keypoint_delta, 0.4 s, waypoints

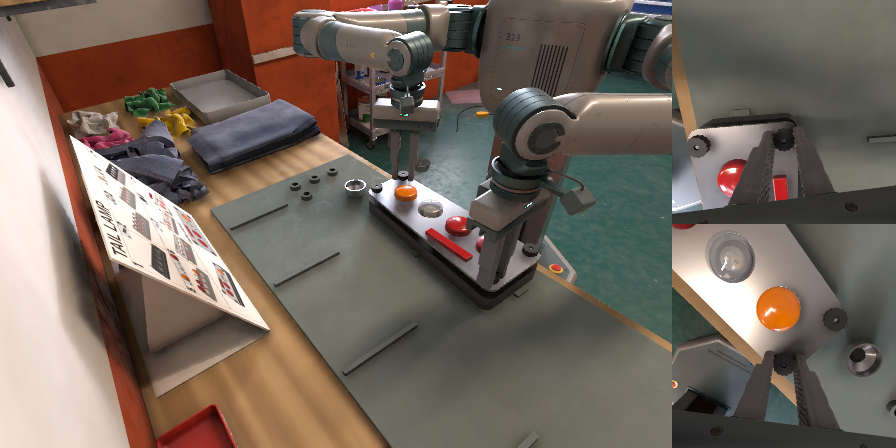R 122 471 766, 0 100 0, -96 0 29, 24. L 221 471 441, 0 100 0, -79 0 -62, 24. Base. Camera 546, -4 62 78, 100 7 0

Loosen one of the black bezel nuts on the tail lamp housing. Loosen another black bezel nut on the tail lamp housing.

R499500500473500527529500474 L500500500539499507463499494 B500500500
